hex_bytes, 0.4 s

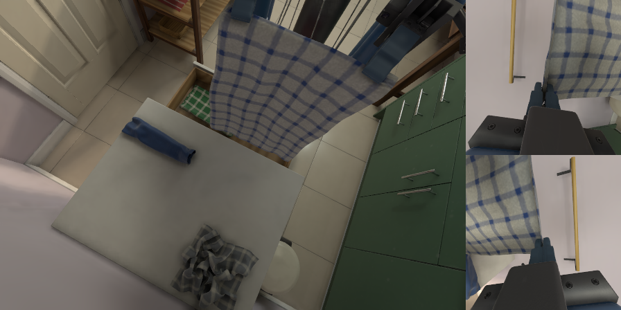R 33 233 288, -22 28 -93, -7 -96 -27, 3. L 215 232 196, -62 27 -74, 18 96 21, 9. Base. Camera 1521, 8 95 30, 100 -8 0

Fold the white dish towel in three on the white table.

7DC7899CC83078A810F3477A8809B67D27897D5F1C800800800
